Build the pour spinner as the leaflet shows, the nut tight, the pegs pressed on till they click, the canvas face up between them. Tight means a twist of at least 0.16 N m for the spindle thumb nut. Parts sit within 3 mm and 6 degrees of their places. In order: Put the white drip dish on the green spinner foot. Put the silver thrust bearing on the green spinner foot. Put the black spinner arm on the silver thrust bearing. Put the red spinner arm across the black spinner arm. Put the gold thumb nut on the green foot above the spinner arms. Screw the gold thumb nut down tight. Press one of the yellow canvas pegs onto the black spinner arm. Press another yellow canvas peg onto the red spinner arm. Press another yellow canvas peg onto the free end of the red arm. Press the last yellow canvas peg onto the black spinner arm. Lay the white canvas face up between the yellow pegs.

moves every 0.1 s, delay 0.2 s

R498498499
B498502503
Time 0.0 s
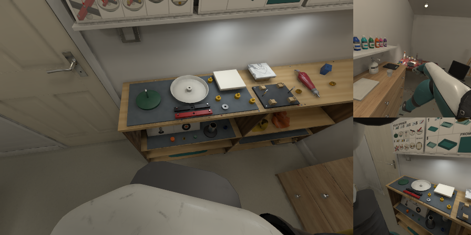C558 R681537291560575473508461408096t515488623i521606624m504606625r487607622l472604602e600504262 E512556

B493508511
B485516523
B478524535
B471531545
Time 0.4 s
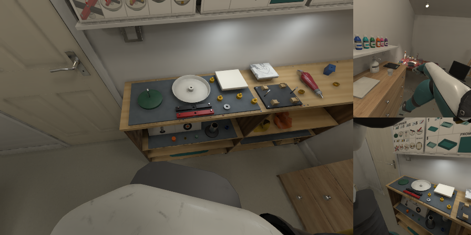C558 R680538291560576473508461408096t515488623i521606624m504606625r487607622l472604602e600504261 E512556

B465536553
B461540559
B458543564
B457544566
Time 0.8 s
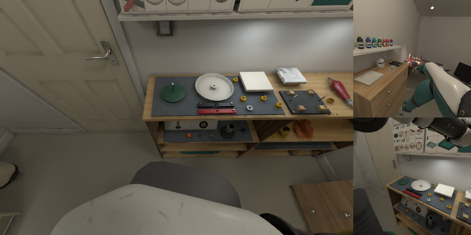C558 R680536291560575473508461408096t515488623i521606624m504606625r487607622l472604602e603503260 E512556

B457543565
B459542563
B462540558
B466535552
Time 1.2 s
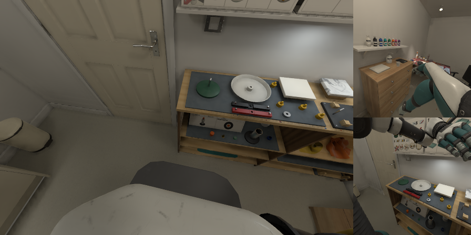C558 R681537291560575473508461408096t515488623i521606624m504606625r487607622l472604602e604504261 E512556

B471529544
B479523533
B487515521
B494507510
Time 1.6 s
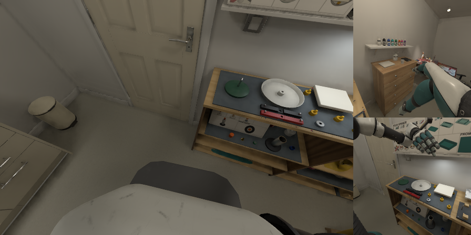C558 R682536291560575473507461408096t515488623i521606624m504606625r487607622l472604602e604505262 E512556

hold
hold
hold
hold
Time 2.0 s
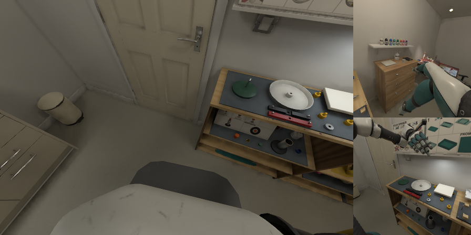C558 R682537291560575473508461408096t515488623i521606624m504606625r487607622l472604602e601505263 E512556

hold
hold
hold
hold
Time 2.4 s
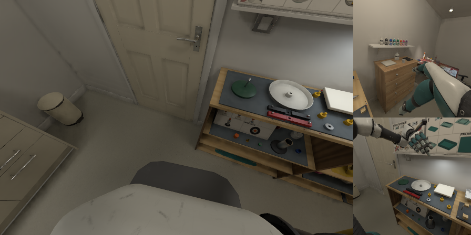C558 R681537291560575473508461408096t515488623i521606624m504606625r487607622l472604602e600504262 E512556

hold
hold
E499499
E485490
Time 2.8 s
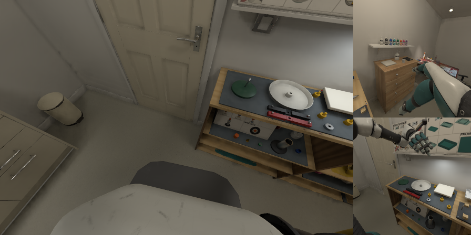C558 R681537291560575473508461408096t515488623i521606624m504606625r487607622l472604602e600504262 E512556

E457473
E422450
E391430
E372417
E367414
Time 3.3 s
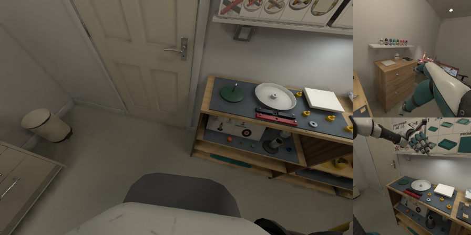C551 R666539323564575485525461411096t515488623i521606624m504606625r487607622l472604602e592507279 E501549

E379422
E407440
E444464
hold
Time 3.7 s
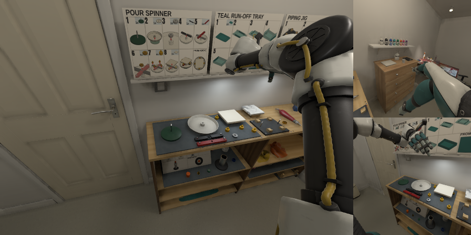C533 R604546386564575516563461433096t515488623i521606624m504606625r487607622l472604602e559514314 E474531

hold
hold
hold
hold
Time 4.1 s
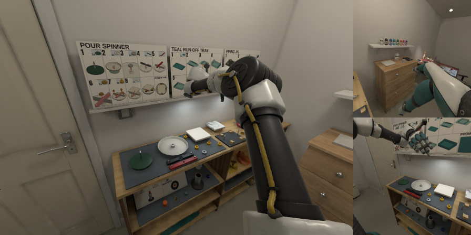C526 R571549403559575528575461446096t515488623i521606624m504606625r487607622l472604602e541517323 E463524

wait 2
Ri499500500m500491500r500498500
Ri497500500m500470494r500475500l501490505
Ri495500500m501447474r501445484l504460505
Ri495500500m502449453r502440459l507438484
Rm502469457r502461446l506447457
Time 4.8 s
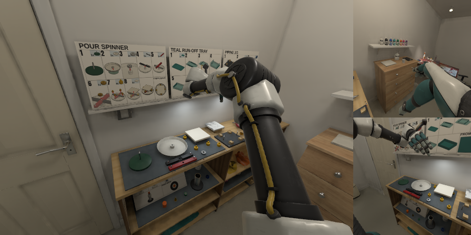C526 R571549403559575528575461446093t515488623i519606624m504586623r487592622l472599605e541517323 E462524

Rl503474456
Rr501499483l500497472
Rm500500497r501500496l500501492
Rm500500499l501500498
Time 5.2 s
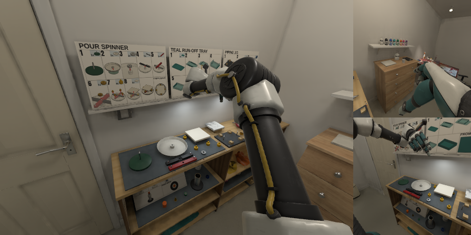C526 R571549403559575528575461446072t515488623i515605624m506544576r490540568l479538566e541517323 E462524

Rr500500499l501500498
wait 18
R495499497501493505500t500506502i500488502
R491501497501486511500t500512502i500483502
R489505497502477518500t500511501i500484501
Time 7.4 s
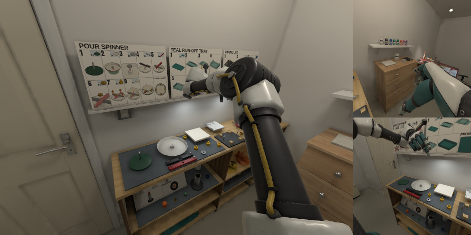C526 R571549403559575528575461446072t515488623i515605624m506544575r490540566l479539560e541517323 E462524

R489512499503471524500t500511500i500489500
R487519499504465528500t500509500i500489500
R484524500505462530500t500510500i500490500
R479525501507464528500t500511500i500496500
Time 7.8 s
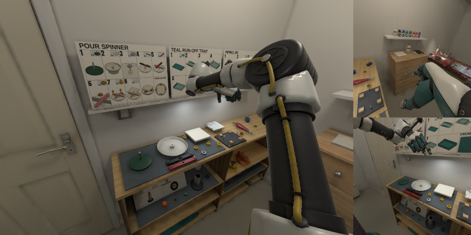C526 R566553404527585545595484473048t515502625i515586626m506544575r490540566l479539560e562509311 E462524

R476523504509468524500t500509500i500497500
R476517504509475518500t500501500i500494500
R480512504508482512500t501514498i502480496m500500497r500500498l500501498
R487505503505490506500t500502500i500501500m500500499r499500500l500501500
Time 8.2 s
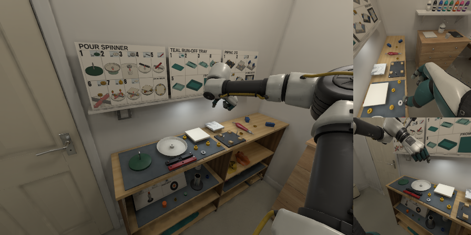C526 R557562405480583553598515513034t515513625i515579626m506544575r490540566l479539560e583522306 E462524

R494501501t500504499i500501500r500500501
Rt499496500i499511501m500500502r500500501l500500501
hold
hold
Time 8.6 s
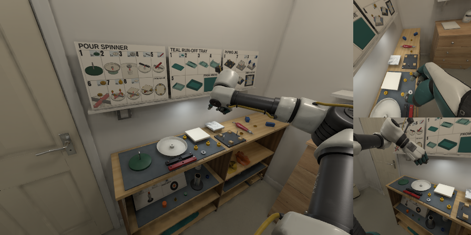C526 R551565406462575554592524531025t515518624i516573625m506544573r490540566l479540560e592537306 E462524

hold
hold
R499498498
R499497498
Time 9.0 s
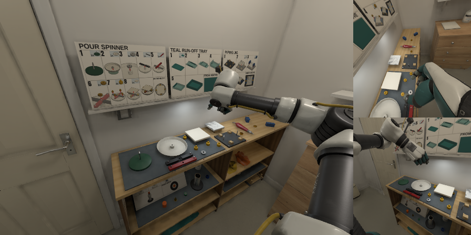C526 R551565406462575554592524531029t515516624i515577625m506544575r490540566l479539560e592537307 E462524

hold
hold
hold
hold
